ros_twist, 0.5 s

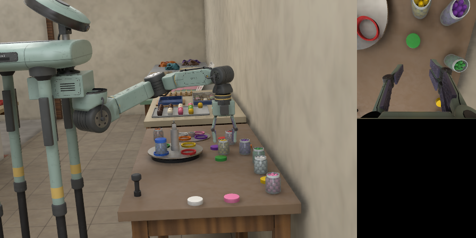R 733 18 108, 0 0 -100, 100 2 0, 62. Base. Camera 599 -1694 539, -2 98 -20, 100 1 -5

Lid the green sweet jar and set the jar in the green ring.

twist: {linear: {x: -0.019, y: 0.105, z: -0.104}, angular: {x: 0.00, y: 0.00, z: 0.33}}
gripper: {position: 0.062}
cmd_vel: {linear: {x: 0.000, y: 0.000}, angular: {z: 0.000}}
